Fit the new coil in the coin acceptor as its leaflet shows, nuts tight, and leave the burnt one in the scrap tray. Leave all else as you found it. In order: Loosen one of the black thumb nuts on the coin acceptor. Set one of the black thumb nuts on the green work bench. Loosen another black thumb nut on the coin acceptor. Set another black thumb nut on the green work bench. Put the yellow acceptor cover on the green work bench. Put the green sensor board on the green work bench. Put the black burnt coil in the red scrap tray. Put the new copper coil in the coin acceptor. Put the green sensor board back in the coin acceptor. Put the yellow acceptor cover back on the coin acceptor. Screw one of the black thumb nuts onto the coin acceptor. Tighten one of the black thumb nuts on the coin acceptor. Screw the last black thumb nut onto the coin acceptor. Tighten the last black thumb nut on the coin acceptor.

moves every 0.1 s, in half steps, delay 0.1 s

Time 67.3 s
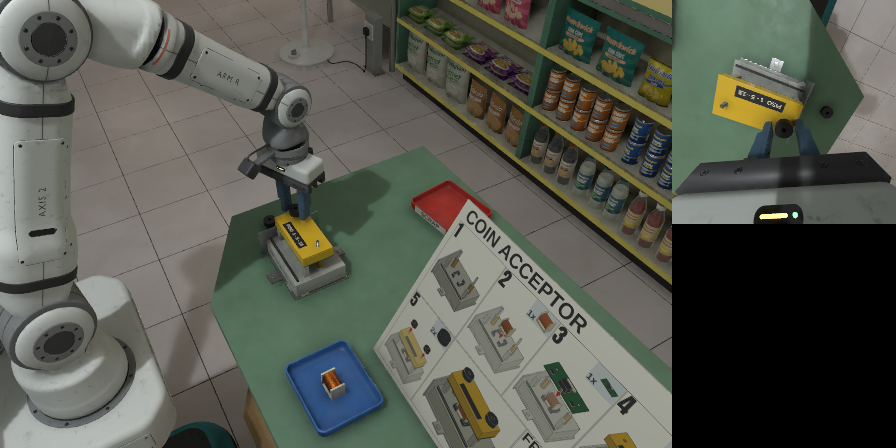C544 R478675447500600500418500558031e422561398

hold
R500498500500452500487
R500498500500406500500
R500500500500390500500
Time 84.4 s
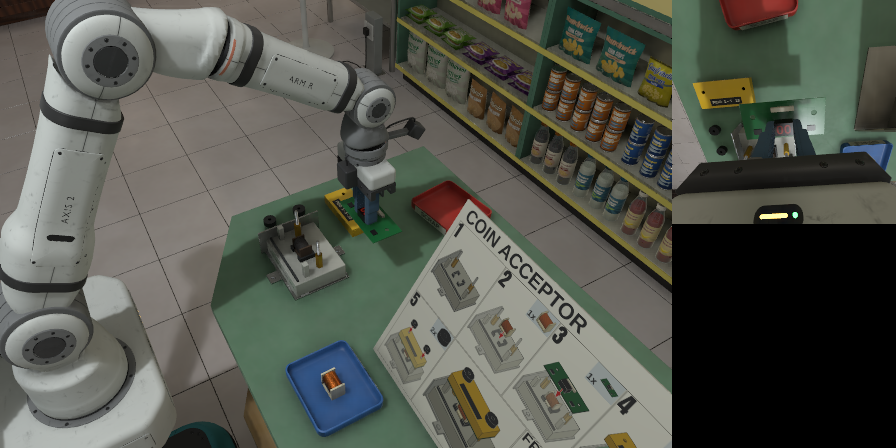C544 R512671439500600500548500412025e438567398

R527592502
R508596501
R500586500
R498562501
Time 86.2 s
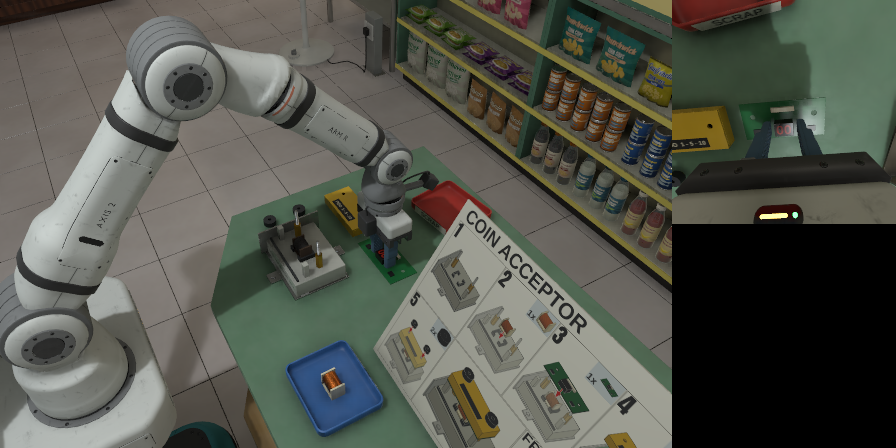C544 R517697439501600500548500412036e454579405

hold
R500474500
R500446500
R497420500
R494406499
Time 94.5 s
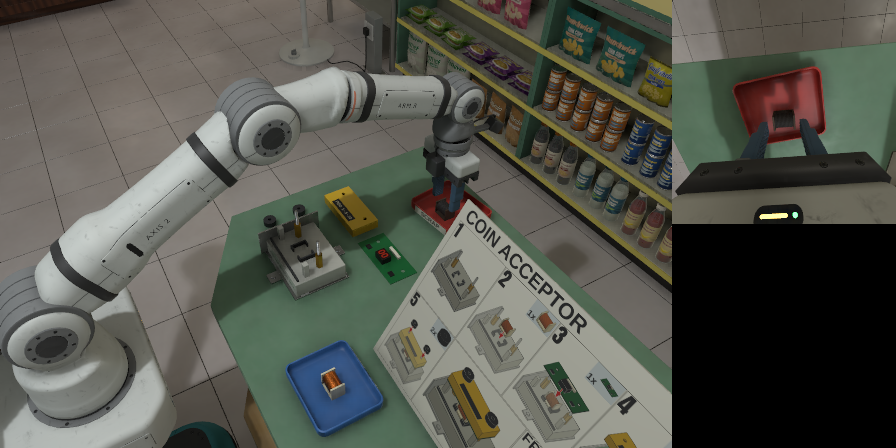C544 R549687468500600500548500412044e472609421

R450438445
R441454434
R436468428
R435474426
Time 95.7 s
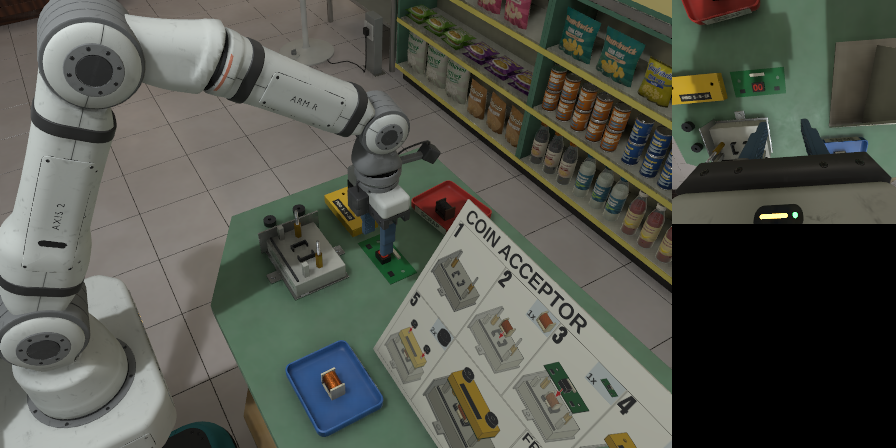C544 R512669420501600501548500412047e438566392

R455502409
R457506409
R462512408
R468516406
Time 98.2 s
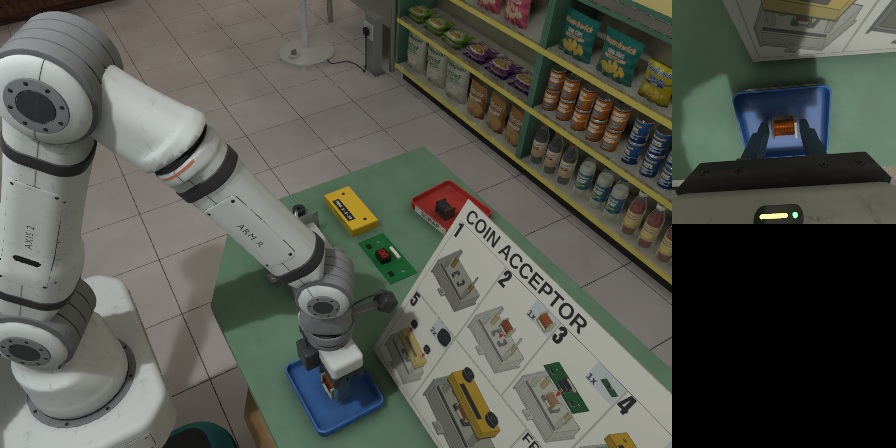C544 R495695371500600500548500412043e436564374

hold
hold
hold
hold
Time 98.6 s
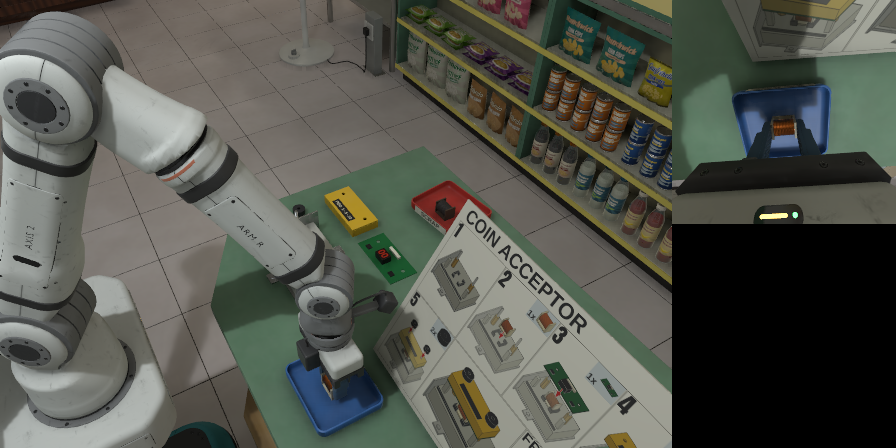C544 R495695371500600500548500412033e436564373

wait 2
R500476500
R500450503
R494426515500500503500
R492416532502500506500
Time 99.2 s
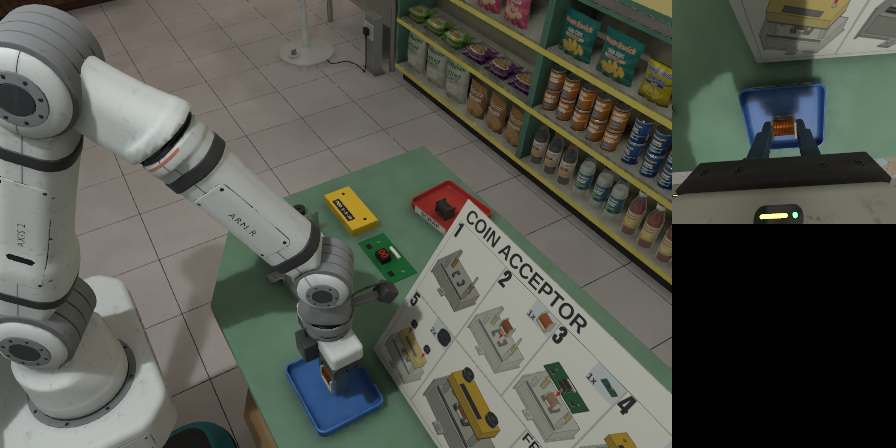C544 R495687372500600500548500412033e432562374

R490422556503500508500
R484438578502500509500
R483456592501500507500
R482470597502500506500
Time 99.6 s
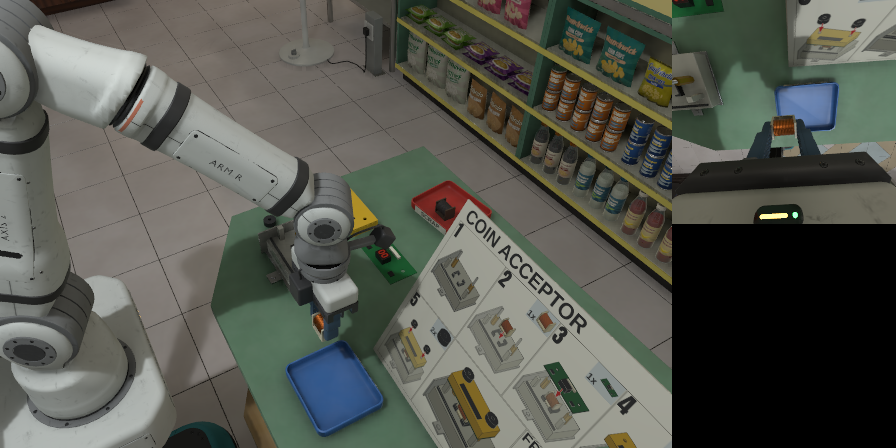C544 R491671388494600501548503412033e420558378

R480476599502500506500
R480478602502500506500
R478480603502500506500
R478482603502500506500
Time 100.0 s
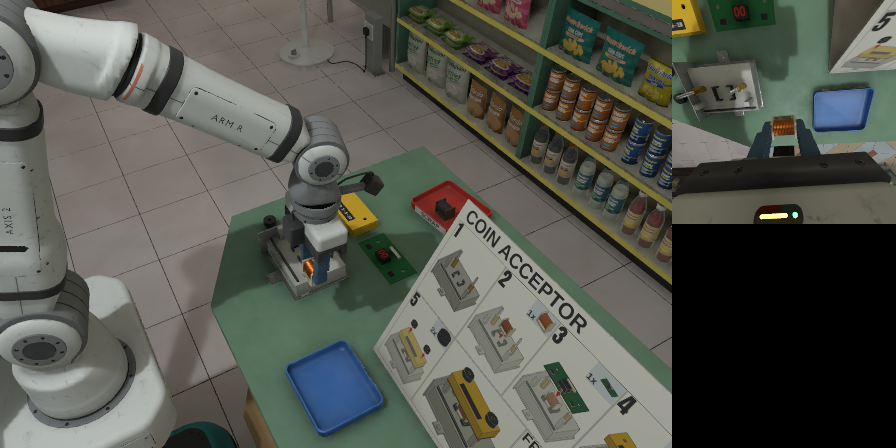C544 R487666407491600501548505412033e418558382

R481486603502500506500
R482498600503500508500
R482524587503500508500
R484548568503500508500
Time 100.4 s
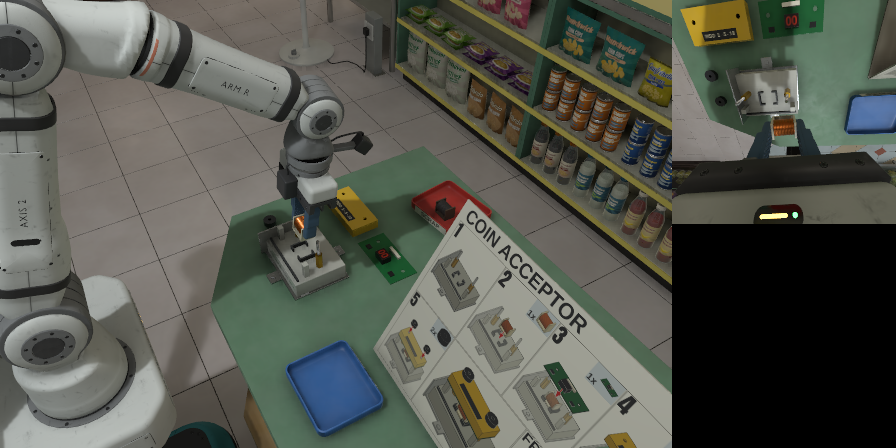C544 R482666430486599502548509413033e422560390

R491560540
R495560516
R496556505
R497546502500500500500
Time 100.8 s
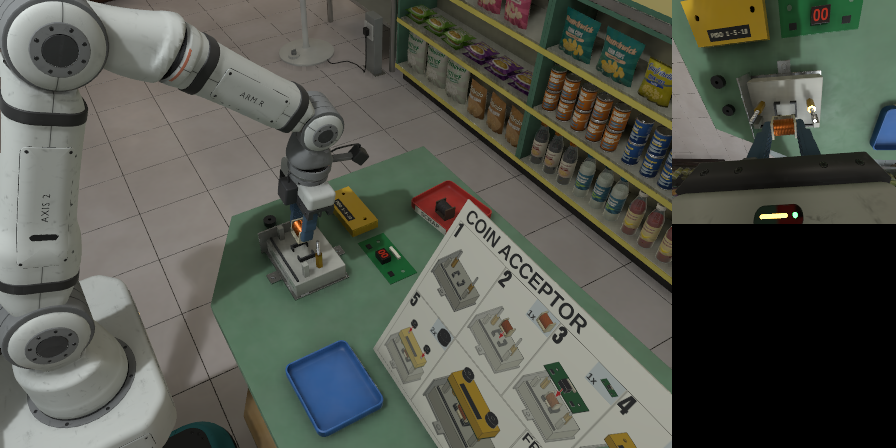C544 R481677436483599503547511413033e427562395

R498526501
hold
R500500500
R500500500
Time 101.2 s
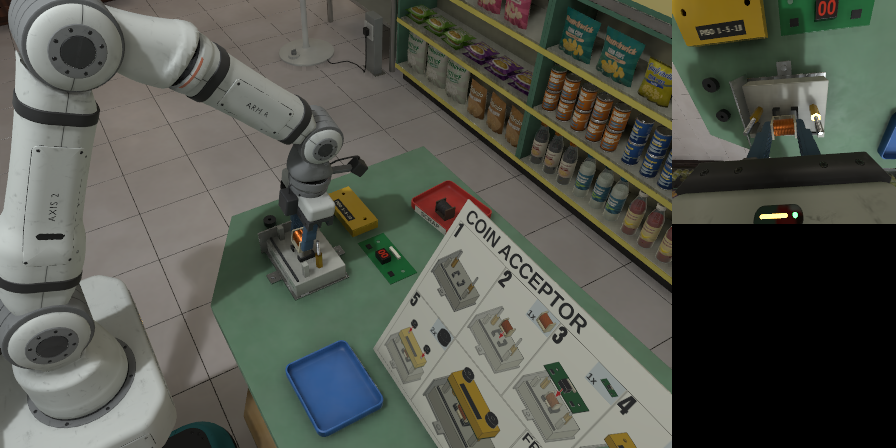C544 R480682436483599503547510413033e430564397

hold
R500504500
R500508500
R500508500
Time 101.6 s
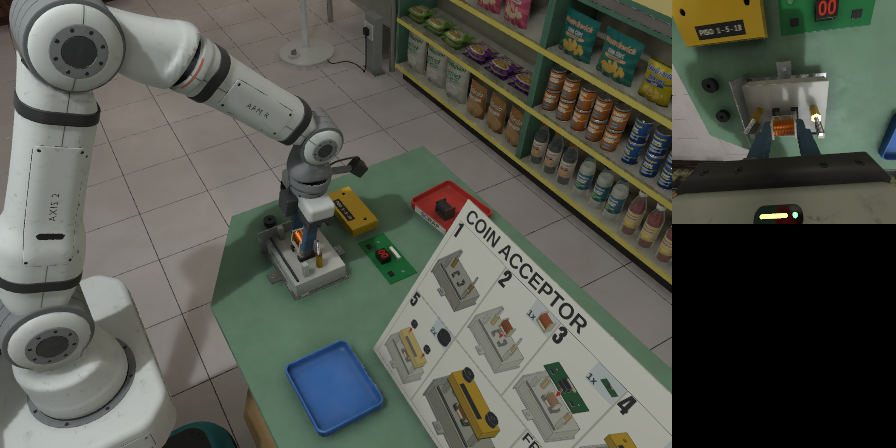C544 R480683436483599503547510413033e431564397

R502506499
R504504499
R506502498
R506500498
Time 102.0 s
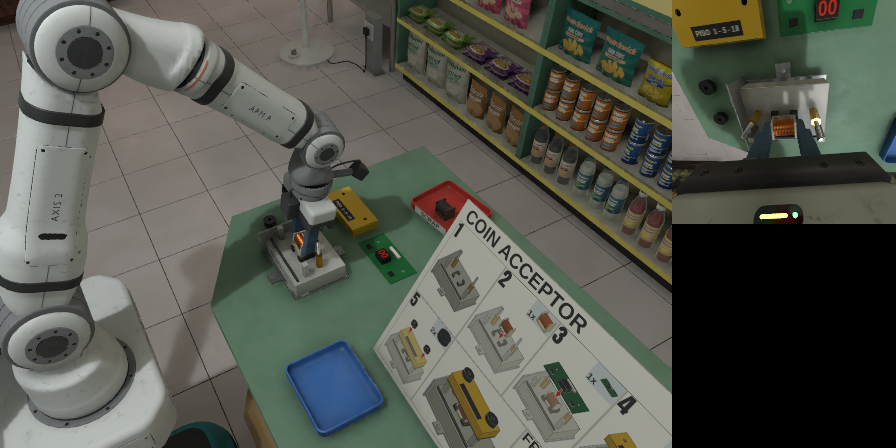C544 R481684436483599503547510413033e432565398

R503500498500500497500
R502502499498500491500
R500504500498500484500
R500506500497500482500
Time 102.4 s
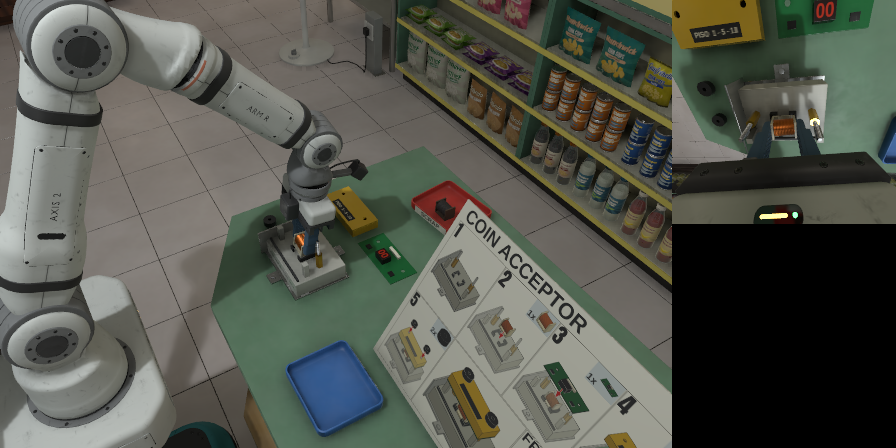C544 R481684436487599502548508412033e431564397

R500506500498500484500
R498506501497500487500
R498506501499500488500
R498506501499500493500
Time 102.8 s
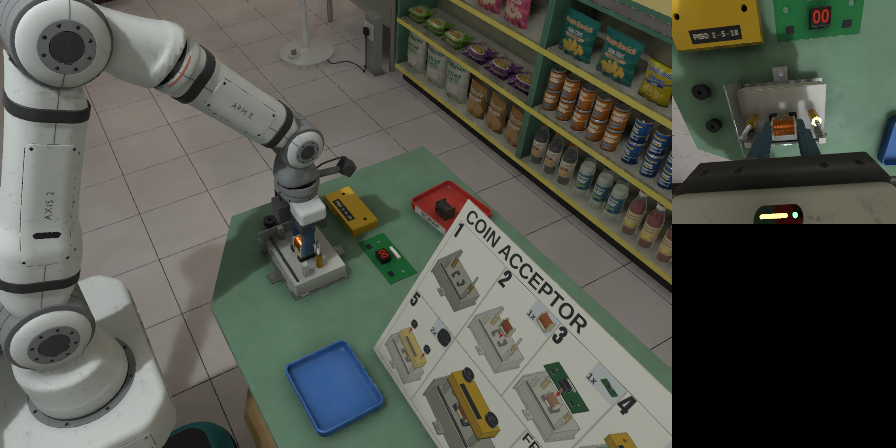C544 R481686436498600500548501412033e427563397

R498504501
R500502500
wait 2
R499502498500500500510
R499502498500500500507
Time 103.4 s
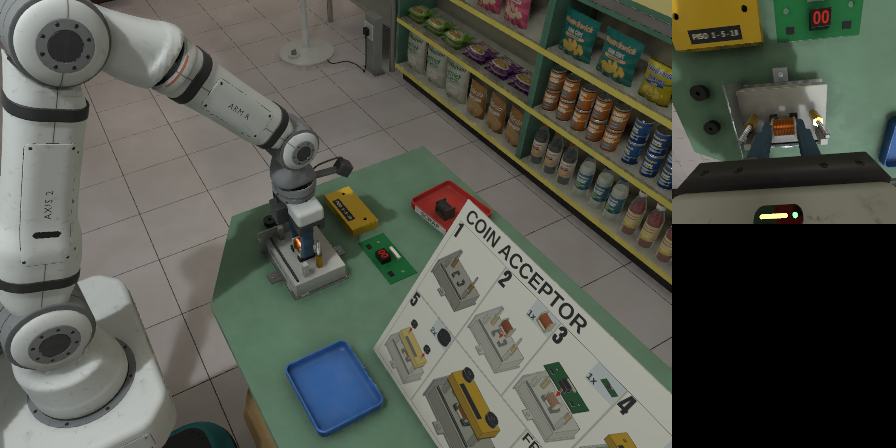C544 R481687436500600500548500412033e427563397

hold
hold
R500500500
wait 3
R500474500
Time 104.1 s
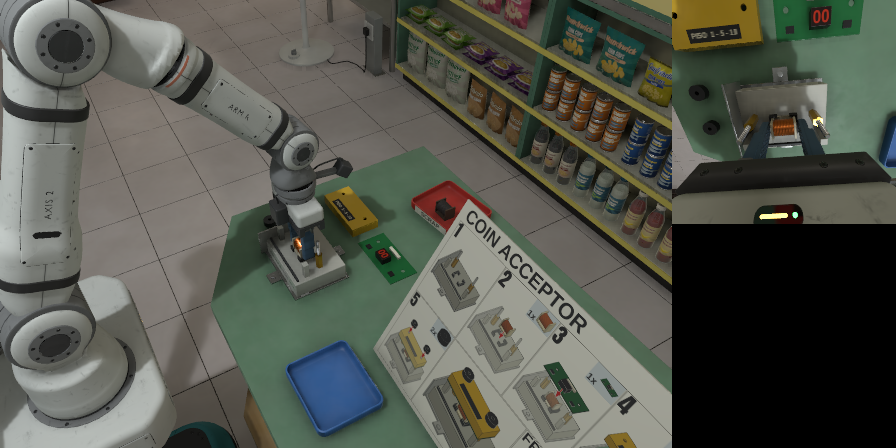C544 R480687436500600500548500412040e427563397

R503448500
R516428501
R535428503500500500496
R565450505
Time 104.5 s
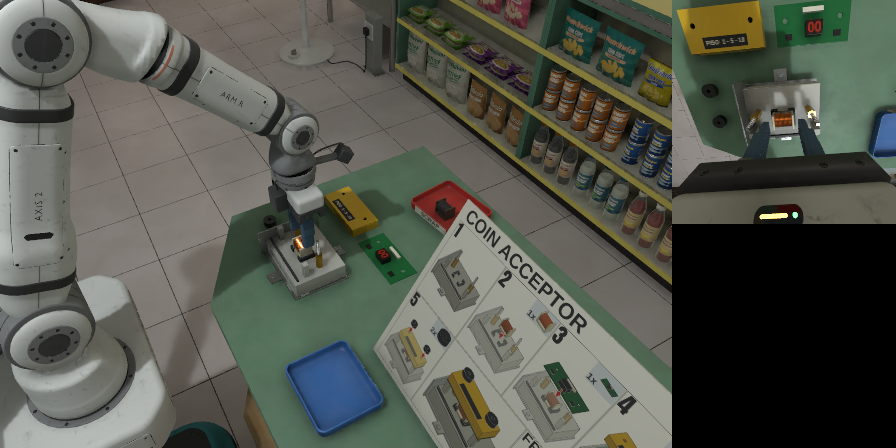C544 R482677436500600501548500412040e422561394

R589478507
R602496507
R602504507
R593522506
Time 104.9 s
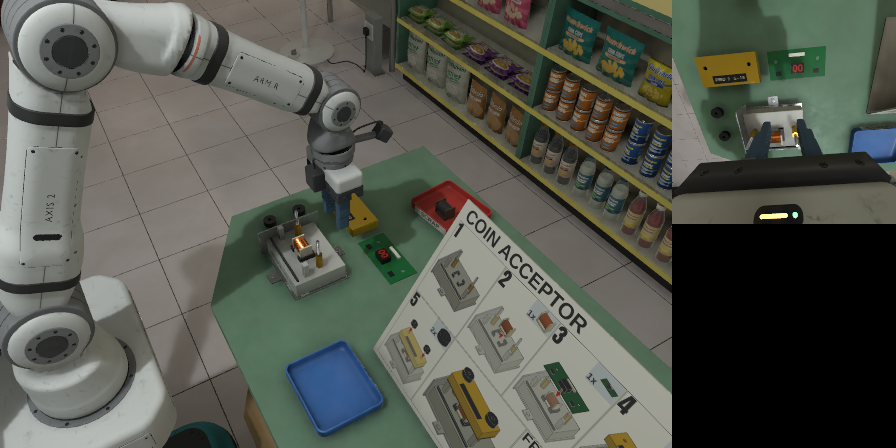C544 R499670438500600500548501412036e431564396

R583544506
R555570506
R526584500
R507576499
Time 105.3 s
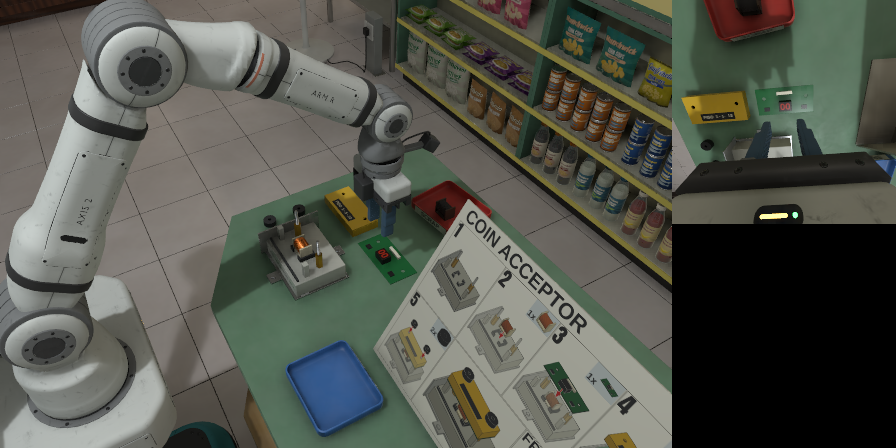C544 R517679439500600500548501412036e446573402

R500556500
R498530501
hold
hold
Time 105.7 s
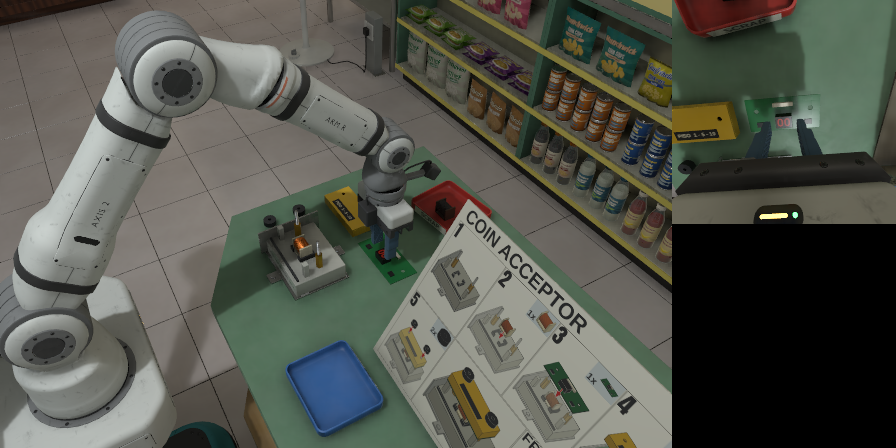C544 R518692439500600500548500412036e452577404

hold
R500510500
R499522498
R499528498
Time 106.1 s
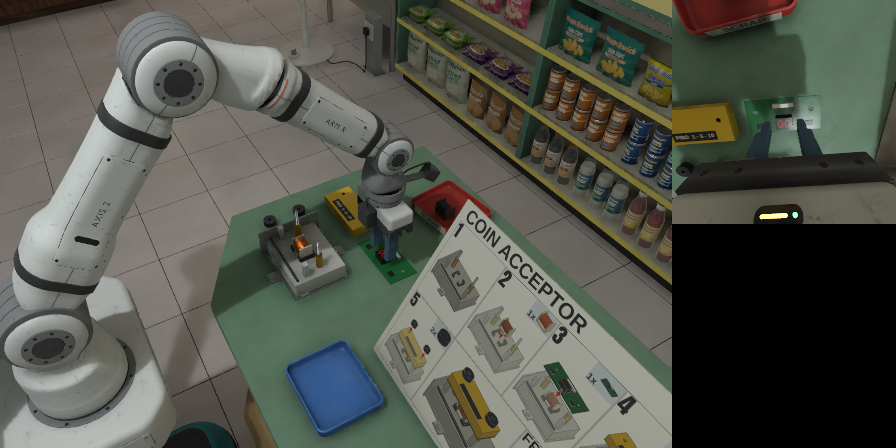C544 R518693439500600501548500412036e452578404

R500524500
hold
R498504501
R498500501500500500482
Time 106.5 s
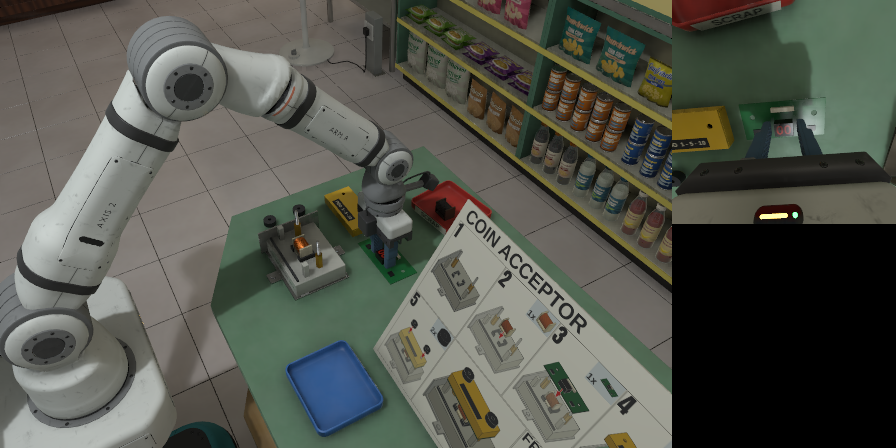C544 R517698439500600500548500412036e454579405

R500500500
hold
hold
hold
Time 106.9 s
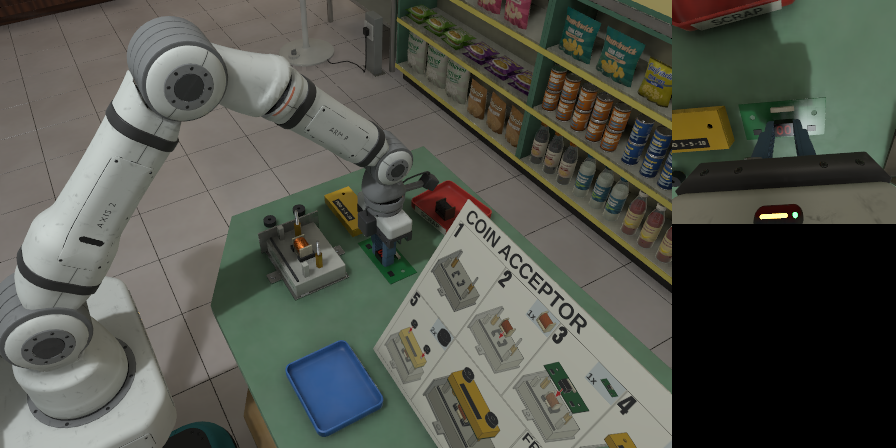C544 R517698439500600500548500412025e454580406

hold
R500498500500500500492
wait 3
R500476500
R500448500
R499422498
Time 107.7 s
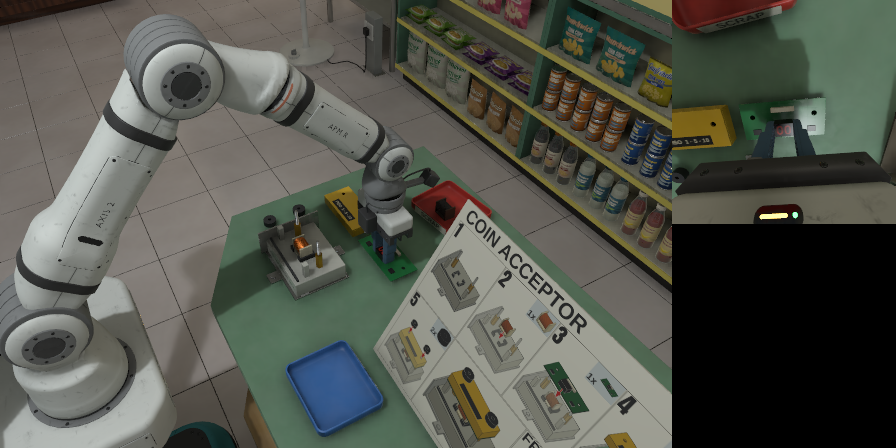C544 R518692440500600500548500412025e452577404

R497408500
R487404500
R473410498
R445434494
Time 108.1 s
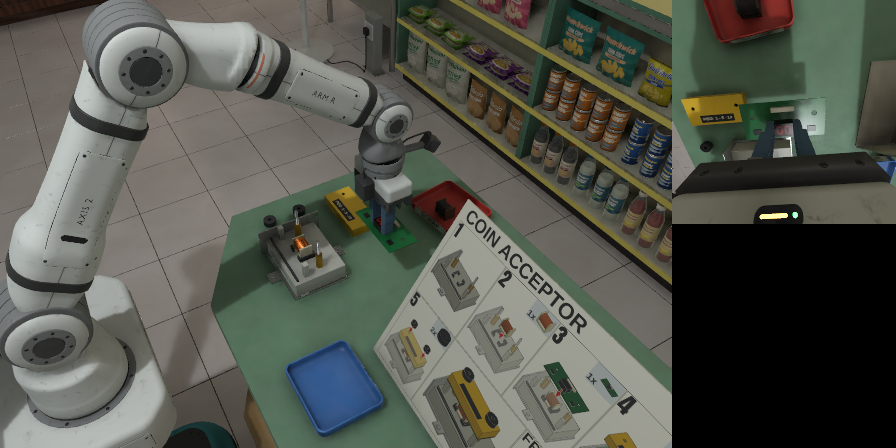C544 R516675439501600501548500412025e445572401

R418460492
R403482492
R400494492
R403502492
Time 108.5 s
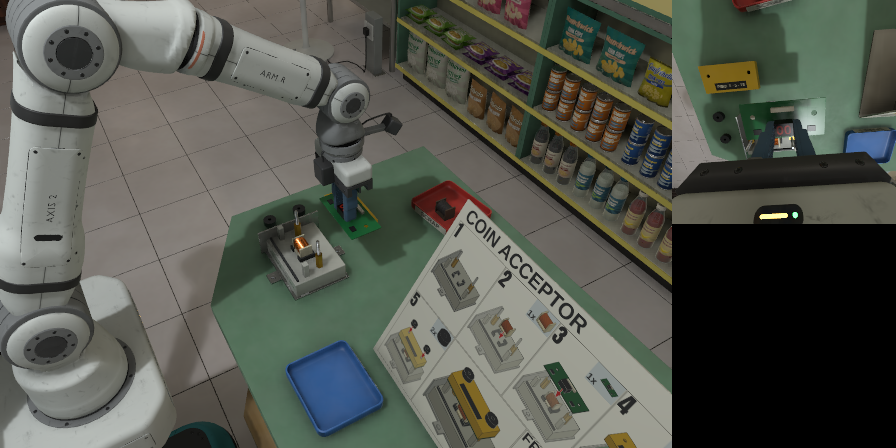C544 R498667438501600500548500412025e430564396

R408508493
R432518494
R461524495
R484518499
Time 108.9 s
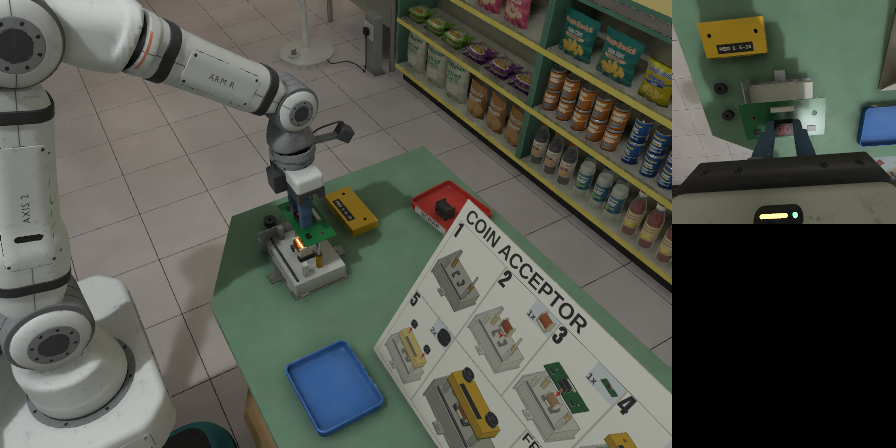C544 R481670436501600500548500412025e418559391

R496506501
hold
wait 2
R500504500
R500510500
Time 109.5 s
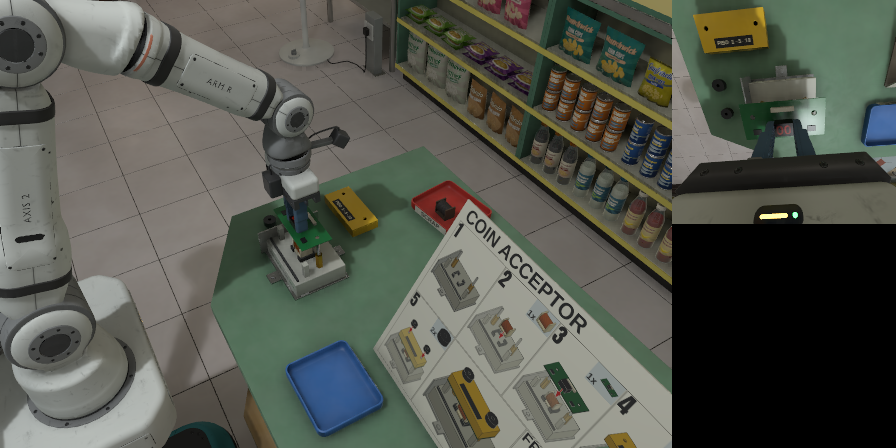C544 R480671436500600500548500412025e418559391

R499512498
R499510498
R500510500
R500510500
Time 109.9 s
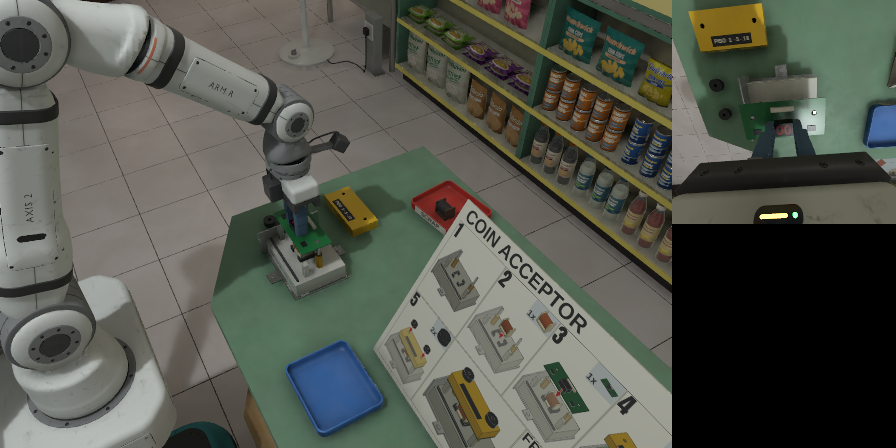C544 R479674436500600500548500412025e419559392

R500510500
R500510500
R500512500
R500512500
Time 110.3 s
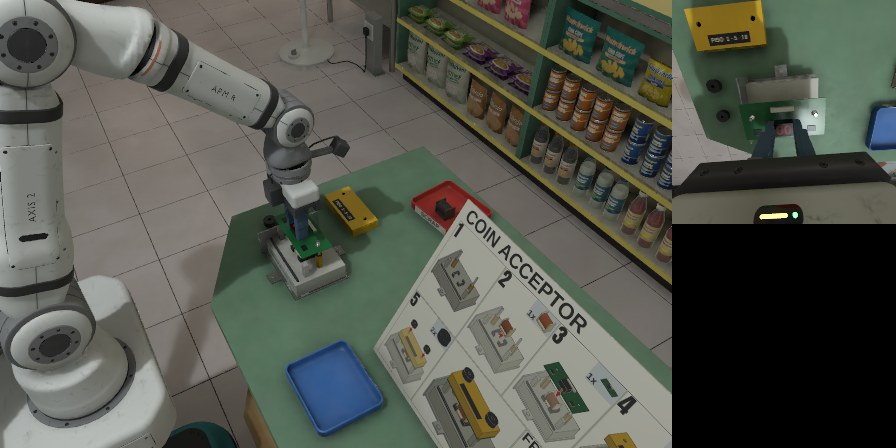C544 R479676436500600500548500412025e420560393

R500510500
R500510500
R499512498
R499512498
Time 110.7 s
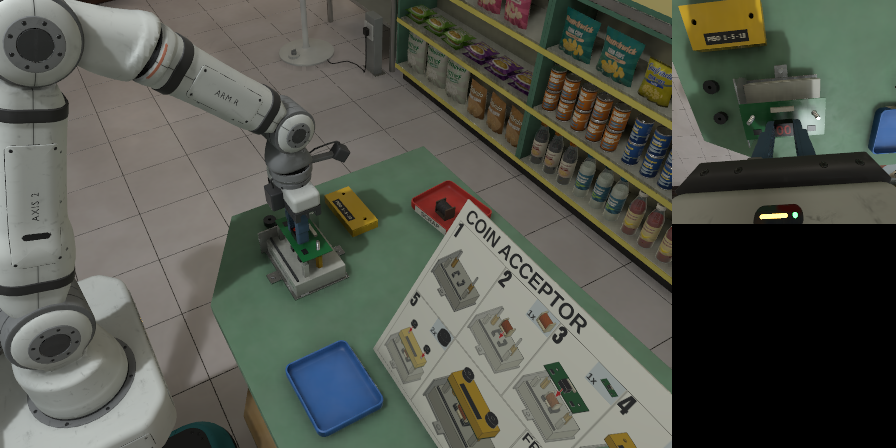C544 R479679436500600500548500412025e422560394

R500510500
R500510500
hold
R500502500
